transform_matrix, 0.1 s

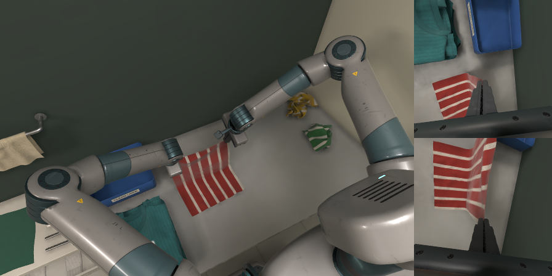R 639 -73 260, 38 0 -92, 92 0 38, 2. L 640 192 231, 39 1 -92, 92 0 39, 2. Base. Camera 73 249 1119, 56 -23 -79, -42 -91 -4
right matrix: 0.004 0.925 0.381 0.639 1.000 -0.003 -0.002 -0.073 0.000 0.381 -0.925 0.260; gripper: 0.002
left matrix: -0.003 0.922 0.388 0.640 1.000 0.001 0.005 0.192 0.004 0.388 -0.922 0.231; gripper: 0.002
base: 0.000 0.000 0.000

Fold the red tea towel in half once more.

right matrix: 0.004 0.911 0.412 0.665 1.000 -0.003 -0.002 -0.075 -0.001 0.412 -0.911 0.237; gripper: 0.000
left matrix: -0.003 0.908 0.419 0.665 1.000 0.001 0.005 0.191 0.004 0.419 -0.908 0.209; gripper: 0.000
